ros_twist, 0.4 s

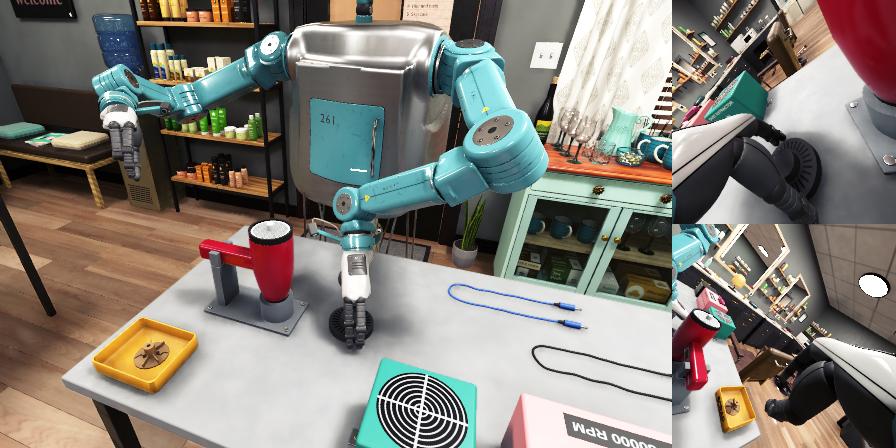R 522 -223 274, 28 36 -89, 55 70 45, 18, tips 15 23 124, 15 70 125, 7 43 74. L 405 182 17, 0 0 -100, -81 -58 0, 96, tips 15 11 123, 23 -102 125, 7 -104 126. Base. Camera 873 420 518, -75 -44 -48, -51 86 1

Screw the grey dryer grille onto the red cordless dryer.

right_twist: {linear: {x: 0.000, y: 0.000, z: 0.000}, angular: {x: 0.00, y: 0.00, z: 0.00}}
right_gripper: {position: 0.018}
right_thumb: {thumb_x: 0.000, thumb_y: 0.000, thumb_z: 0.000}
right_index: {index_x: 0.000, index_y: 0.000, index_z: 0.000}
right_middle: {middle_x: 0.000, middle_y: 0.000, middle_z: 0.000}
left_twist: {linear: {x: -0.002, y: 0.001, z: 0.000}, angular: {x: 0.00, y: 0.00, z: 0.00}}
left_gripper: {position: 0.084}
left_thumb: {thumb_x: 0.000, thumb_y: -0.023, thumb_z: 0.002}
left_index: {index_x: 0.000, index_y: 0.012, index_z: 0.002}
left_middle: {middle_x: -0.002, middle_y: 0.015, middle_z: 0.000}
cmd_vel: {linear: {x: 0.000, y: 0.000}, angular: {z: 0.000}}
